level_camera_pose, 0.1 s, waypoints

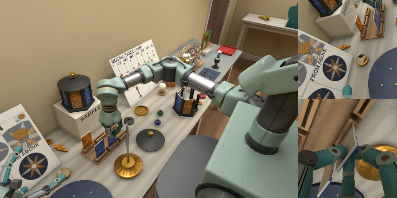R -136 671 615, 0 100 0, 83 0 -56, 2, tips 0 -10 146, 7 6 144, -5 5 145. L -304 529 325, 13 30 94, 99 2 -14, 142, tips 0 82 147, 71 -41 147, -71 -41 147. Base. Camera 767, 3 60 80, 100 -4 0
R466668404500600500583500444002t500500500i500500500m500500500 L424632331513530594599502486142t500500500i500500500m500500500 B500500500

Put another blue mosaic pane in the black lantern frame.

R466662404500600500582500443054t500541463i461475449m539475448 B500500499
